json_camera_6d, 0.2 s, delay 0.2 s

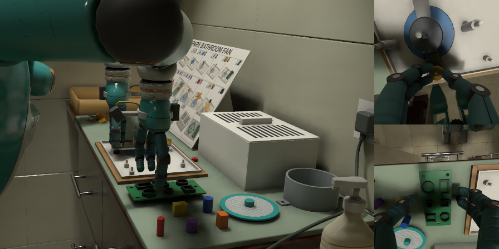R -66 91 819, -6 97 25, -36 -26 90, 73, tips 0 -46 145, 12 45 147, -12 45 147. L -171 39 1049, -5 97 25, 11 25 -96, 14, tips 0 18 145, 12 -13 146, -12 -13 146. Base. Camera 362, 6 -97 -25
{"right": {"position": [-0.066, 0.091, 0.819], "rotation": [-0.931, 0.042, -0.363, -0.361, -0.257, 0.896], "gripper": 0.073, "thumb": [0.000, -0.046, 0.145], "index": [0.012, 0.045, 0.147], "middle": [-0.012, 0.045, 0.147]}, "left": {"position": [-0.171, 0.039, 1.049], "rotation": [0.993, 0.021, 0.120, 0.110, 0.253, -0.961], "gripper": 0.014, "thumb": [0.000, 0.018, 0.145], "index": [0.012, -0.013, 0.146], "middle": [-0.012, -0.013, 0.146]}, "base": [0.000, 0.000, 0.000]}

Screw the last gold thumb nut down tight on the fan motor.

{"right": {"position": [-0.066, 0.091, 0.819], "rotation": [-0.931, 0.041, -0.363, -0.361, -0.257, 0.896], "gripper": 0.074, "thumb": [0.000, -0.046, 0.145], "index": [0.012, 0.045, 0.147], "middle": [-0.012, 0.045, 0.147]}, "left": {"position": [-0.171, 0.038, 1.049], "rotation": [0.874, 0.165, -0.458, -0.484, 0.190, -0.854], "gripper": 0.001, "thumb": [0.000, 0.005, 0.141], "index": [0.012, -0.006, 0.143], "middle": [-0.012, -0.005, 0.143]}, "base": [0.000, 0.000, 0.000]}
